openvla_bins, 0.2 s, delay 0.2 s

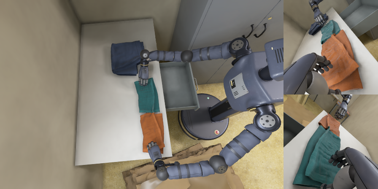R 29 -110 1286, -3 46 89, -3 89 -46, 57, tips 14 11 125, 21 82 126, 4 82 125, -13 84 122, -28 86 109. L 93 384 1108, -6 21 97, 25 95 -19, 58, tips 15 -11 125, 21 -84 126, 4 -83 126, -13 -84 121, -28 -86 110. Base. Camera 2025, -2 -33 -94

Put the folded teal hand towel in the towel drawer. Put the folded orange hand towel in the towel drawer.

129 130 133 126 129 128 151 128 128 128 128 128 128 128 128 128 128 128 128 128 128 128 129 130 134 130 129 127 163 128 128 128 128 128 128 128 128 128 128 128 128 128 128 128 128 128 128
